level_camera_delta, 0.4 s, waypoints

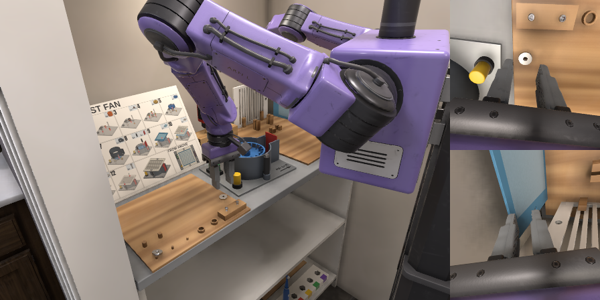R 222 341 1382, 33 89 31, -66 45 -60, 21. L -29 454 732, 0 100 0, -84 0 -55, 35. Base. Camera 522, -2 44 90, 100 5 0

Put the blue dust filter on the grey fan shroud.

R489504490502500497499 L500500500 B500500500
